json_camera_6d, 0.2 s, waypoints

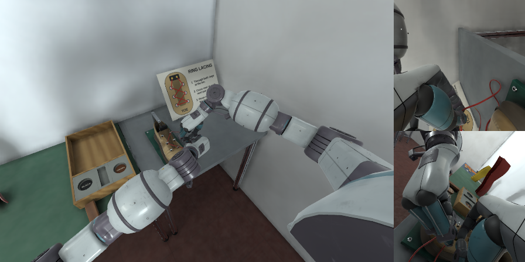R -46 37 801, -23 68 70, -82 24 -51, 0, tips 24 48 133, 28 67 135, 8 56 79. L -29 53 780, -43 -16 89, -86 37 -35, 0, tips 22 -48 154, 25 -67 156, 9 -53 89. Base. Head -23 45. Camera 1536, 0 -70 -71
{"right": {"position": [-0.046, 0.037, 0.801], "rotation": [0.516, 0.694, -0.502, -0.824, 0.242, -0.513], "gripper": 0.000, "thumb": [0.024, 0.048, 0.133], "index": [0.028, 0.067, 0.135], "middle": [0.008, 0.056, 0.079]}, "left": {"position": [-0.029, 0.053, 0.780], "rotation": [0.271, 0.915, 0.299, -0.862, 0.369, -0.349], "gripper": 0.000, "thumb": [0.022, -0.048, 0.154], "index": [0.025, -0.067, 0.156], "middle": [0.009, -0.053, 0.089]}, "base": [0.000, 0.000, 0.000], "head": [-0.407, 0.792]}

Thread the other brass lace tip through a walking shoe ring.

{"right": {"position": [-0.047, 0.038, 0.800], "rotation": [0.516, 0.694, -0.502, -0.824, 0.242, -0.513], "gripper": 0.000, "thumb": [0.024, 0.049, 0.132], "index": [0.028, 0.066, 0.134], "middle": [0.008, 0.055, 0.079]}, "left": {"position": [-0.029, 0.053, 0.780], "rotation": [0.271, 0.915, 0.299, -0.861, 0.369, -0.349], "gripper": 0.000, "thumb": [0.023, -0.059, 0.150], "index": [0.027, -0.056, 0.152], "middle": [0.009, -0.053, 0.085]}, "base": [0.000, 0.000, 0.000], "head": [-0.405, 0.793]}
